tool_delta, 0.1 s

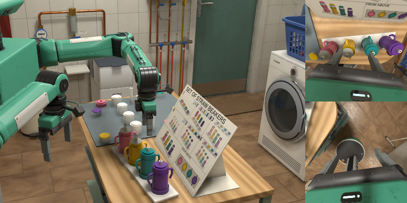R -278 604 988, 0 100 0, -30 0 -95, 110. L -10 688 1279, 1 100 -1, 21 -1 -98, 76. Base. Camera 873, 1 41 91, 100 -2 0

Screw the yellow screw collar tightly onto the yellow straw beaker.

R500500500500500500500 L511444492500500481500 B500500500
